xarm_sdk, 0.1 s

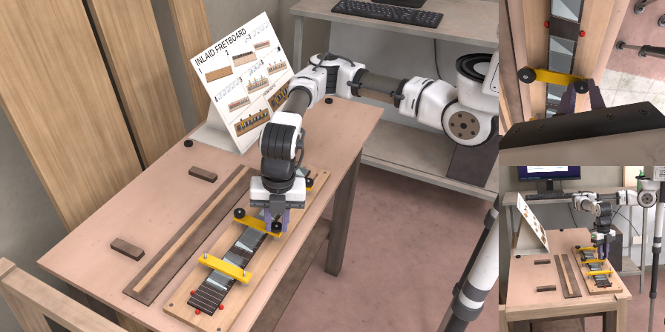R 520 313 61, 0 0 -100, -86 -52 0, 23. Base. Camera 175 887 753, 46 -64 -62, -82 -57 -2
arm.set_servo_cartesian([519.7, 312.6, 61.0, -179.8, -0.1, -58.8])
arm.set_gripper_position(181)
base.move(0.0, 0.0, 0.0)

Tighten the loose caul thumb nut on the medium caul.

arm.set_servo_cartesian([520.2, 313.4, 61.1, -179.7, 0.0, -54.0])
arm.set_gripper_position(297)
